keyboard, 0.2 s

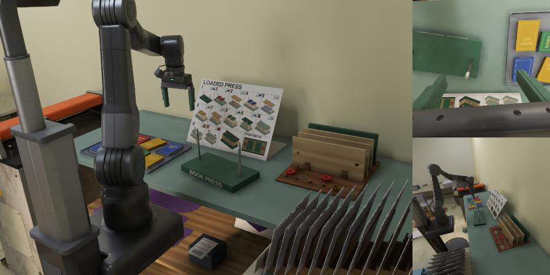R -135 490 1502, 1 100 -1, -84 1 54, 109. Base. Camera 760, -3 39 92, 100 7 0

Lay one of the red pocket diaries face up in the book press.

> a13 f7 w12 q7 l1 x18
